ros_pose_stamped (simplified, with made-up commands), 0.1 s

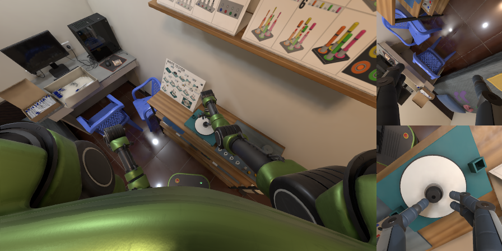R 577 -96 111, 4 4 -100, 88 47 5, 40, tips 0 -29 145, 12 28 146, -12 28 147. L 327 462 215, 42 39 -82, -90 5 -44, 126, tips 0 75 145, 12 -74 147, -12 -74 147. Base. Camera 96 6 981, 44 4 -90, 8 -100 0
right_pose: {position: {x: 0.5766, y: -0.0959, z: 0.1112}, orientation: {x: 0.514, y: 0.857, z: 0.025, w: 0.006}}
right_gripper: {position: 0.0401}
right_thumb: {thumb_x: 0.0000, thumb_y: -0.0292, thumb_z: 0.1452}
right_index: {index_x: 0.0115, index_y: 0.0275, index_z: 0.1462}
right_middle: {middle_x: -0.0115, middle_y: 0.0284, middle_z: 0.1469}
left_pose: {position: {x: 0.3269, y: 0.4620, z: 0.2147}, orientation: {x: -0.689, y: 0.660, z: -0.019, w: 0.299}}
left_gripper: {position: 0.1261}
left_thumb: {thumb_x: 0.0000, thumb_y: 0.0752, thumb_z: 0.1454}
left_index: {index_x: 0.0115, index_y: -0.0740, index_z: 0.1466}
left_middle: {middle_x: -0.0115, middle_y: -0.0740, middle_z: 0.1466}
base: {forward: 0.0000, left: 0.0000, turn_left: 0.000}

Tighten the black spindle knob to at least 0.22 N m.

right_pose: {position: {x: 0.5737, y: -0.0976, z: 0.1114}, orientation: {x: 0.224, y: 0.974, z: 0.018, w: 0.003}}
right_gripper: {position: 0.0397}
right_index: {index_x: 0.0115, index_y: 0.0271, index_z: 0.1461}
right_middle: {middle_x: -0.0115, middle_y: 0.0283, middle_z: 0.1470}
left_pose: {position: {x: 0.3266, y: 0.4620, z: 0.2147}, orientation: {x: -0.689, y: 0.660, z: -0.019, w: 0.299}}
left_index: {index_x: 0.0115, index_y: -0.0741, index_z: 0.1465}
left_middle: {middle_x: -0.0115, middle_y: -0.0741, middle_z: 0.1465}
